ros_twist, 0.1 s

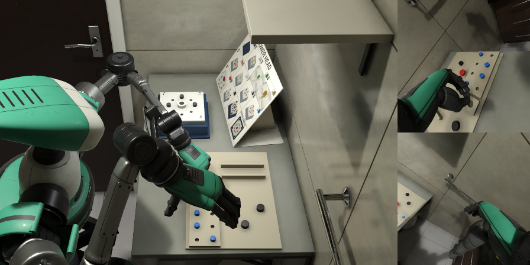R 439 -272 484, 0 0 -100, 100 0 0, 96, tips 15 -12 123, 21 106 124, 4 106 125, -13 107 122, -28 104 102. L 432 137 77, 2 -1 -100, -81 59 -2, 9, tips 15 -34 124, 24 -57 125, 6 -59 125, -10 -40 58, -21 -40 52. Base. Camera 426 -763 1154, 1 72 -69, 100 -1 1

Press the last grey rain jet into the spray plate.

right_twist: {linear: {x: 0.000, y: 0.000, z: 0.000}, angular: {x: 0.00, y: 0.00, z: 0.00}}
right_gripper: {position: 0.096}
right_thumb: {thumb_x: 0.000, thumb_y: 0.000, thumb_z: 0.000}
right_index: {index_x: 0.000, index_y: 0.000, index_z: 0.000}
right_middle: {middle_x: 0.000, middle_y: 0.000, middle_z: 0.000}
right_ring: {ring_x: 0.000, ring_y: 0.000, ring_z: 0.000}
right_little: {little_x: 0.000, little_y: 0.000, little_z: 0.000}
left_twist: {linear: {x: -0.031, y: 0.220, z: 0.064}, angular: {x: 0.00, y: -0.01, z: 0.58}}
left_gripper: {position: 0.000}
left_thumb: {thumb_x: -0.001, thumb_y: -0.011, thumb_z: -0.004}
left_index: {index_x: 0.000, index_y: 0.000, index_z: 0.000}
left_middle: {middle_x: 0.000, middle_y: 0.000, middle_z: 0.000}
left_ring: {ring_x: 0.000, ring_y: 0.000, ring_z: 0.000}
left_little: {little_x: 0.000, little_y: 0.000, little_z: 0.000}
cmd_vel: {linear: {x: 0.000, y: 0.000}, angular: {z: 0.00}}
